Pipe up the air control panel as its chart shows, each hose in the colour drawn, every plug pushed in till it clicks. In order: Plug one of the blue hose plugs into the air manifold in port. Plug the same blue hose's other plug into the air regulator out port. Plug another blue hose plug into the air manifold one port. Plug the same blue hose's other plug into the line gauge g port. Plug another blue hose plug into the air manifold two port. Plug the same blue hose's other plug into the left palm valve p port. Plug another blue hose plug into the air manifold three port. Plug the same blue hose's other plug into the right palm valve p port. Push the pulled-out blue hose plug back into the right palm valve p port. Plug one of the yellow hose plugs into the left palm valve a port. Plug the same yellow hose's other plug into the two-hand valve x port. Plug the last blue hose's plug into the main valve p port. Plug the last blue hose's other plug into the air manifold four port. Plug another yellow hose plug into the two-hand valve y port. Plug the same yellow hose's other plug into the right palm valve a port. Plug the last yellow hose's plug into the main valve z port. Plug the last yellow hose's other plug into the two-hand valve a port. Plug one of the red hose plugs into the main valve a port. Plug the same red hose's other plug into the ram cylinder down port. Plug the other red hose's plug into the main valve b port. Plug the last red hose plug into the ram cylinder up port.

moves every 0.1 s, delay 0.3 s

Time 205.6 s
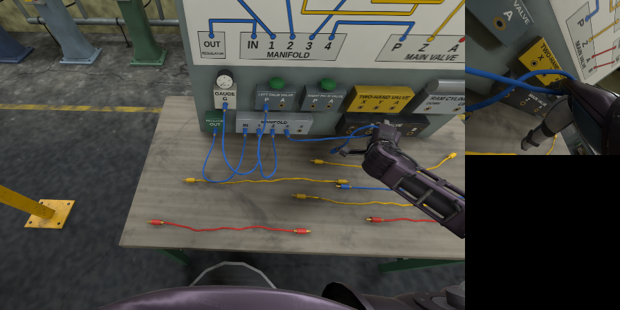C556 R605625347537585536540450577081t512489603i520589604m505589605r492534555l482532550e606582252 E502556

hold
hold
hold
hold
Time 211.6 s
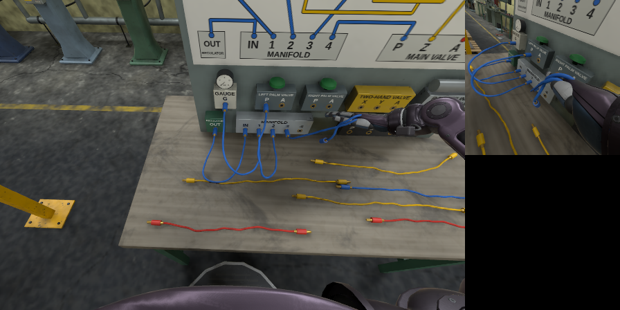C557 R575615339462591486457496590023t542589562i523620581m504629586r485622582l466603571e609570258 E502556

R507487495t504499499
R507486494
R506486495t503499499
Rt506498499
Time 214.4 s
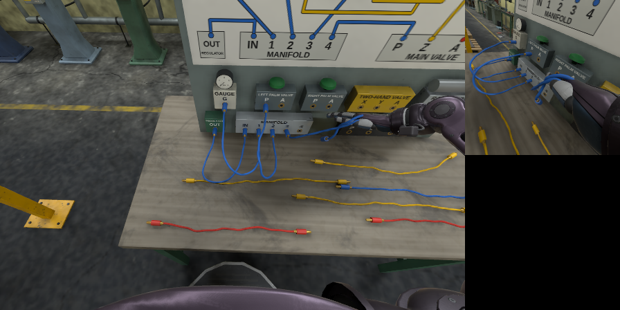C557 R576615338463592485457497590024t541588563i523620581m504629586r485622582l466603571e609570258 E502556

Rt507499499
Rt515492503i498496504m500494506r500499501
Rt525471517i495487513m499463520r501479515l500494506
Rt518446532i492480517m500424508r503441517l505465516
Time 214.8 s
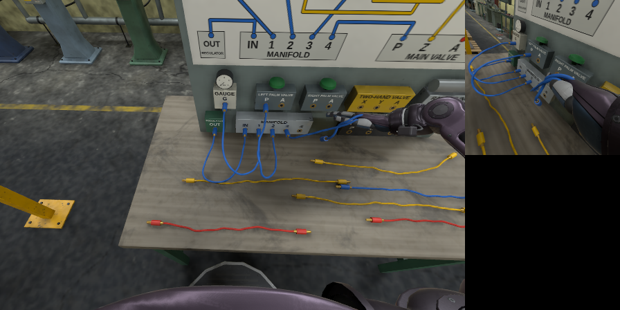C557 R575615339462591486457496590024t540588563i523620581m504629586r485622582l466603571e609570258 E502556

Rt494422539i493474517m502421475r505420487l513437500
Rt463413531i495480511m502450458r505438459l515441473
Rt460432514r503473459l505466467
Rt470447496l505492480
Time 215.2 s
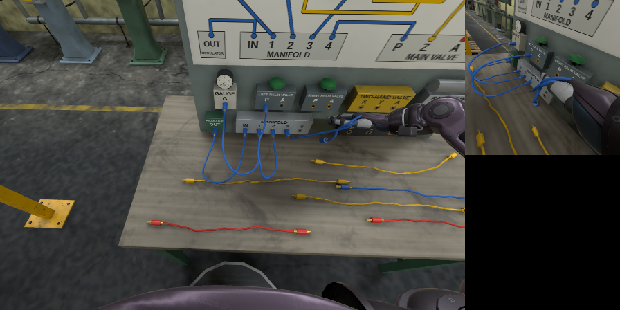C557 R575615339461591486457495590008t551578573i518609593m503587605r487595599l468591581e609570258 E502556

Rt477452487m500499496r500500494l503500494
Rt481455485l501501496
Rt484457485
Rt489458484
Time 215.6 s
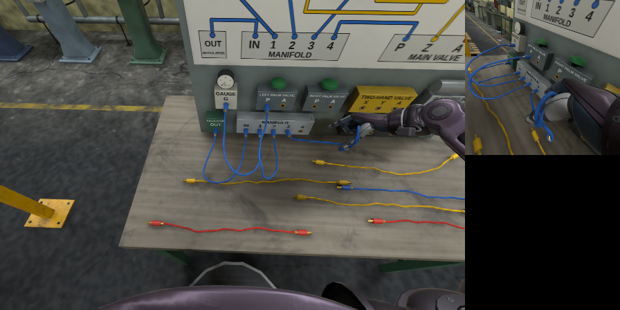C557 R575615339460591488458493590033t520518608i513589604m505537564r492534557l481532554e609570257 E502556

Rt493459484
Rt494458484
Rt495458483
Rt496458482
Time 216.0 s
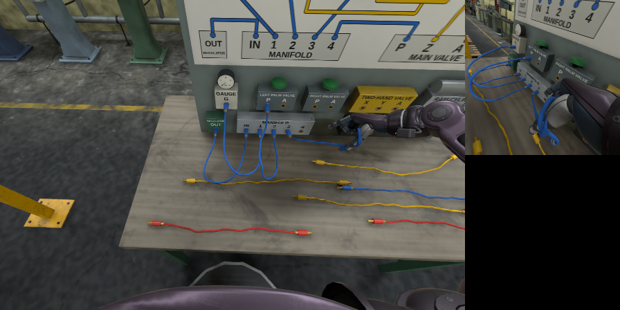C557 R574615339459590489457492590041t509509607i513589604m505536562r491534556l482533551e610571256 E502556

Rt496457482
Rt496459482
Rt497461483
hold
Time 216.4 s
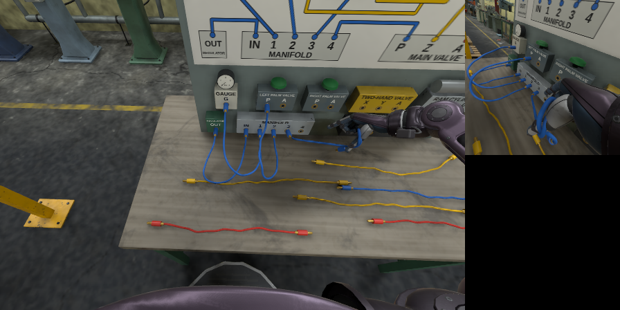C557 R574615339458590489457491590045t511505607i513589604m505536562r491534556l482533551e610571256 E502556

Rt496461483
Rt496462483
hold
R509493492498501498500t496462484
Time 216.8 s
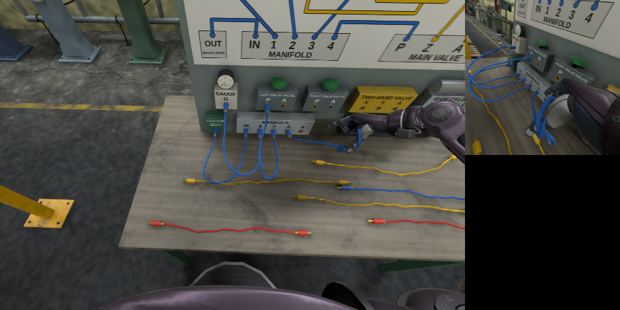C557 R574615339458590489457491590046t513504607i513589604m505536562r491534556l482533551e610571256 E502556

R504497492496506502500t496463484e502493498
R499502492495512506500t496463484e502497496
R496506494495515508500t496467485e502499494
R494509495495516508500
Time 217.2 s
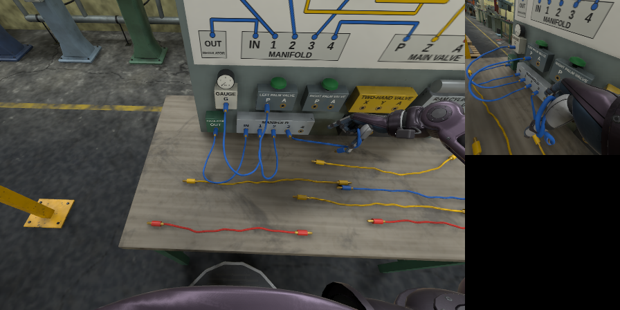C557 R574615339458590489458491590047t514503607i513589604m505536562r491534556l482533551e610571256 E502556

R492511496495516509500
R490514497495516509500t498479488
R490517498495515509500
R489518499495515509500t499489493
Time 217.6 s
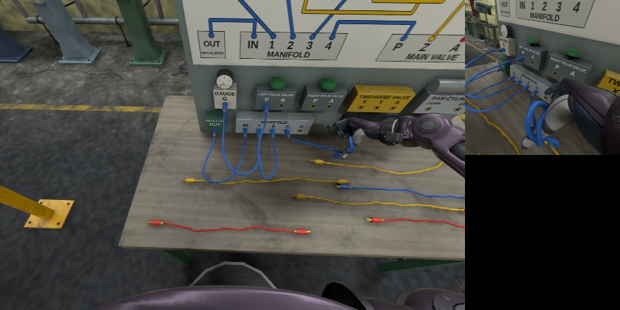C557 R570619339447584494476492597062t513488603i513589604m505536562r491534556l482533551e610570255 E502556

R489519500496515510500t499494496
R489519500496514509500t499499500
R492512500497509506500t500502501
Rt500503502
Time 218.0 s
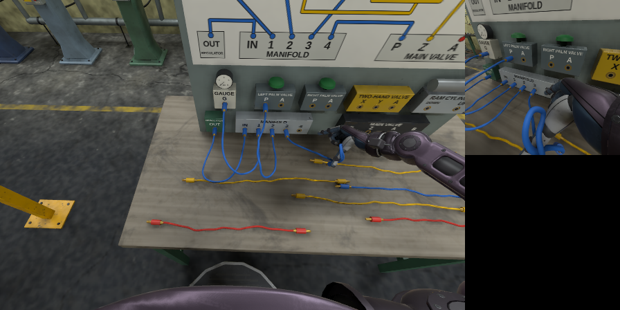C556 R566625341435576502498496600076t511474595i513589604m505536562r491534556l482533551e609573255 E502556

R498500499500501500500t500503501
R499500499t500505502
Rt501508503
Rt501508504
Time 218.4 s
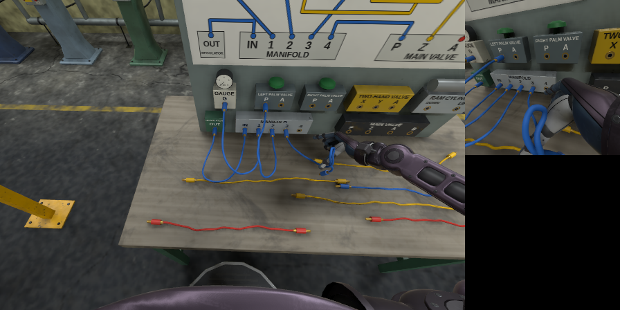C556 R563630341429570508512500599072t512478598i513589604m505536562r491534556l482533551e608575255 E502556

Rt501507503
hold
hold
hold
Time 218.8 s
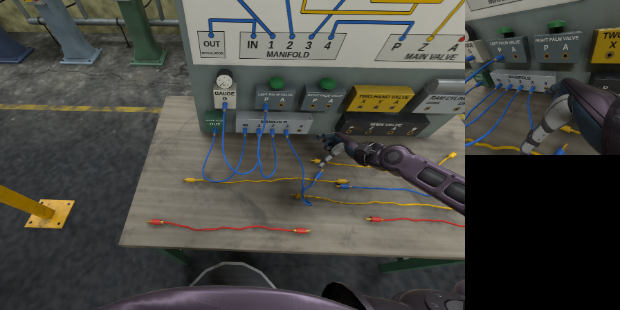C556 R563630341429570509512500599065t512485601i513589604m505536562r491534556l482533551e608575255 E502556

hold
hold
hold
R501500502495504504500t500507502i500494502
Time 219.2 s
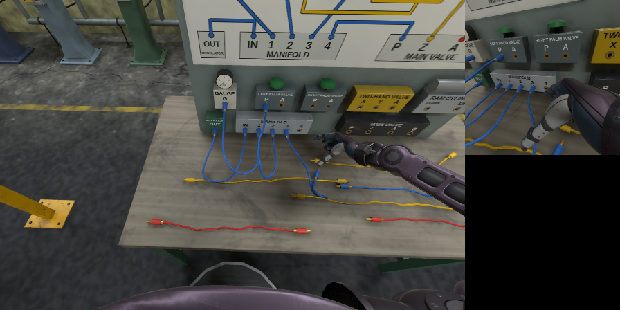C556 R563630341429570509512500599061t513489603i513589604m505536562r491534556l482533551e608575255 E502556

R503500504490508508500t500511499i500488497
R504501505487511511500t500512494i500488494
R504500504487511511500i500489487
R505501504487510510500i500491489
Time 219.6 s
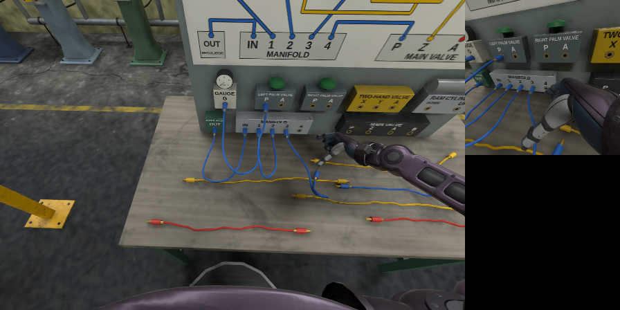C556 R563630341428569508514502599059t513491603i513587604m505536562r491534556l482533551e608575255 E502556

R505500504487510511500t503497492i501490493
R504501504487511511500i501491498
R504500504487511510500t500504489i501495500
R505500504487511510500t500509493i500497500
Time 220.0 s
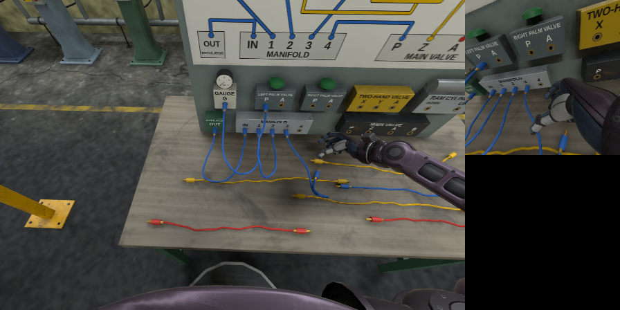C556 R565630343420559508526523594032t511508605i513570594m505537562r491534556l482533551e608575257 E502556

R504500504487510511500t500510496
R504501504487510511500t500504499i500498500
R503501504487511511500t500503499i501492498m500500499r500500499l500500499
R503501505487511510500t500498500i500499500m501500500r501500500
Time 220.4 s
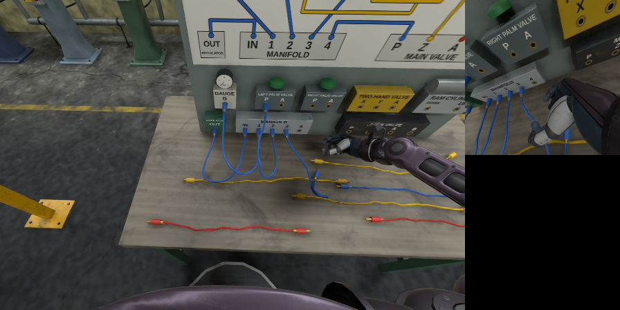C556 R567630345413548510534544583025t513511592i514561592m505537562r491534556l482533551e607575259 E502556

R502502505487511510500t500502499i500498499
R501503505487510511500i500504501m500500501
R500503504487511511500t501502500i500503501r499500500
R499503505487511510500r499500500
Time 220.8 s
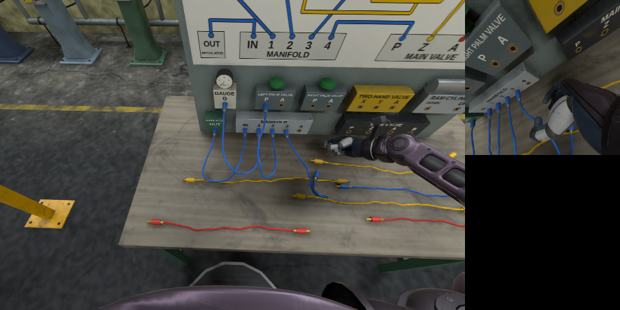C556 R568631347408537516537563568017t513517591i514556591m505536562r492534555l482533550e606575261 E502556

R498504505487511510500
R498506505487510511500
R498505505487510511500
R497505506487511511500
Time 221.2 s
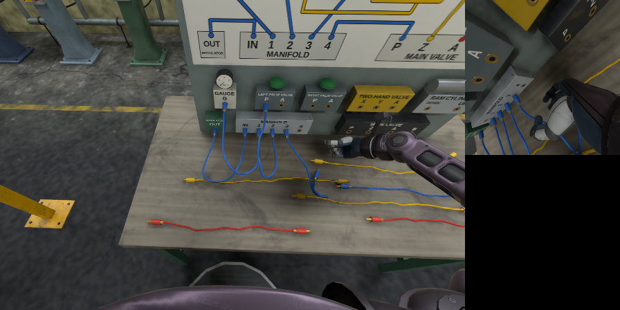C556 R569632349407526524535579550017t514518590i514560592m505536562r492534556l482533550e605576264 E502556

R497505505487511510500
R497505505487511510500
R497505505487510511500
R497505506487510511500e493502510
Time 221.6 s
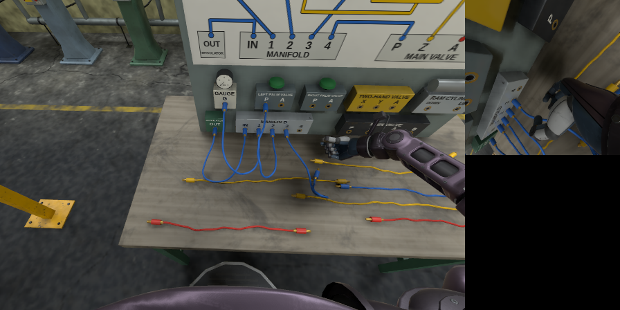C556 R568634352407517534528592529018t514518591i514560592m505536562r491534556l482533550e603578267 E502556

R497505505488510511500
R496505506488510510500
R494507506489509509500
R491508508490509508500
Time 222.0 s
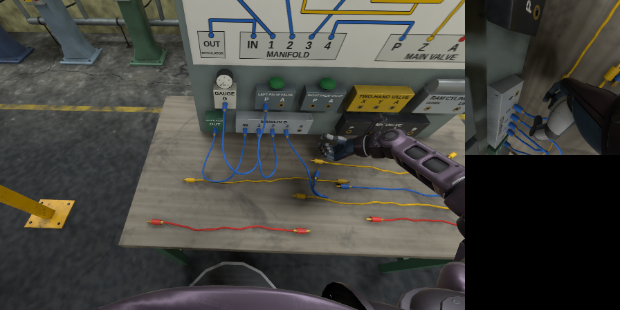C556 R568636355411510544516598508018t514518591i514560592m505536562r491534556l482533550e600580270 E502556

R489509508491508507500
R486510509493506505500
R482511510495504504500
R478511512
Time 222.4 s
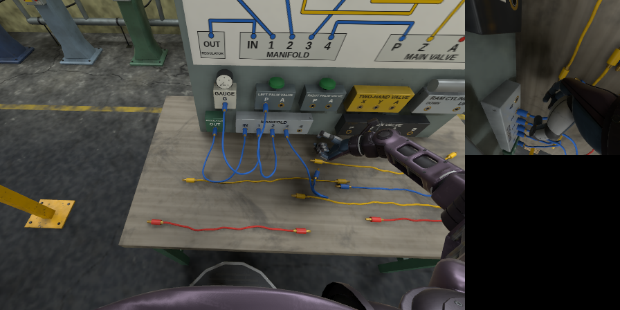C556 R566639358417507555502600492018t514518591i514560592m505536562r491534556l482533550e597582274 E502556

R475511513
R473508512
R475504511
R484501507
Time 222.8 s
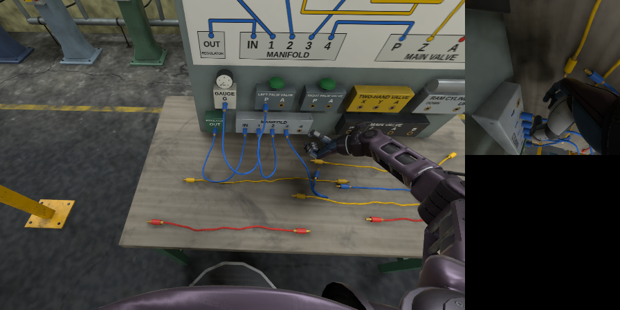C556 R560643362420506559495599484018t514518591i514560592m505536562r491534556l482533550e591586279 E502556

hold
hold
hold
hold
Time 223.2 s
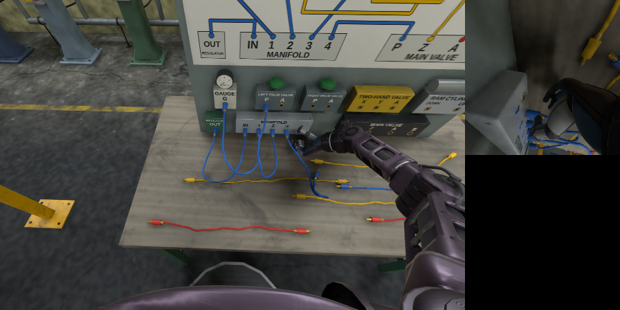C556 R551645367420506559496599484018t514518591i514560592m505536562r491534556l482533550e586588283 E502556

R492500501
R486500503
R482500505
R483499505
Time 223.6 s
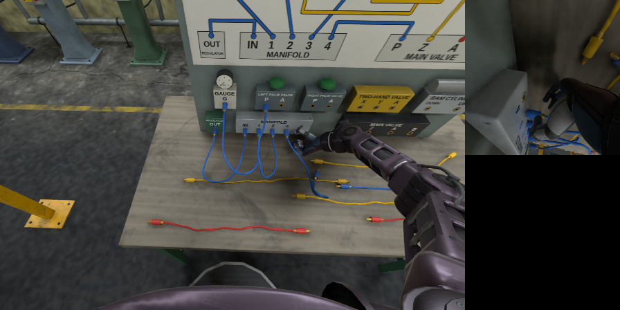C556 R551646367420506559496599484018t514518591i514560592m505536562r491534556l482533550e586588283 E502556

R488499503
Rl501500501
hold
Rt500505500i500495500
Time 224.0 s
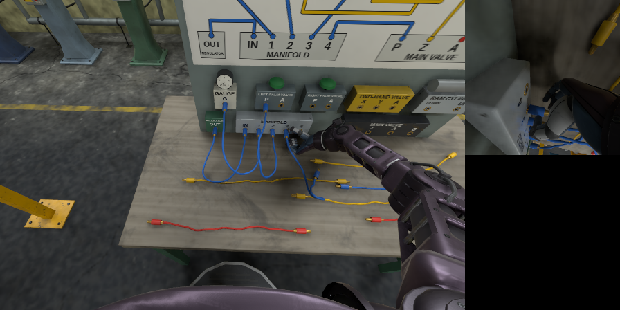C556 R545646368420506559496599484018t514518591i514560592m505536562r491534556l482533550e584589285 E502556

hold
Ri500495500
Rt500502500i501495500
Ri501495500
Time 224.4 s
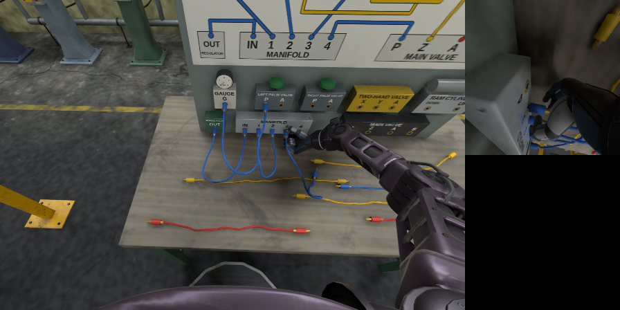C556 R544646369420506559496599484016t514519591i514559592m505536562r491534555l482533550e583589286 E502556

Rt500502500i500495500
Rt500503500i500495500
Rt500504500i500494500
Rt501504498i501494497
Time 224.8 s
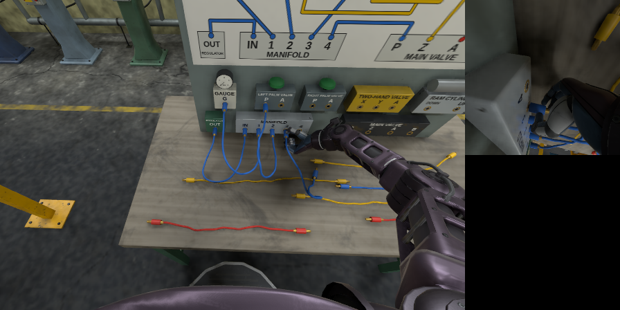C556 R544646369419506559496599484008t514524591i515553592m505536562r491534555l482533550e583589286 E502556

Rt502515492i503485490m500500498r500500498l500500498
Rt503523485i505478482m500500497
Rt504525483i506477481r500500498l501500498
Ri505477481m500500497r500500498l501500498
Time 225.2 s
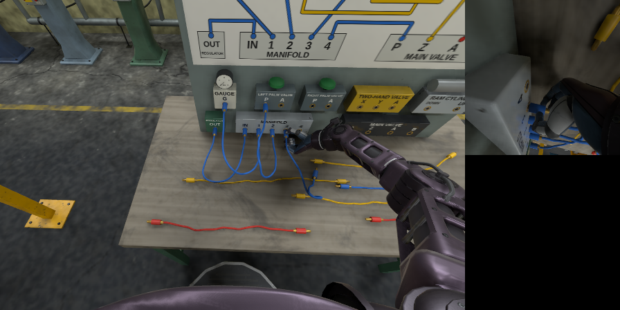C556 R544646369420506559496599484005t514525591i515549593m505536562r491534555l482533550e583589286 E502556

R499500502501501500500t504525483r500500498
R499500503502501500500t504526483i506476481m500500497r500500498l500500498
R499500505500500500500r500500498l500500498
R499500508498500500500
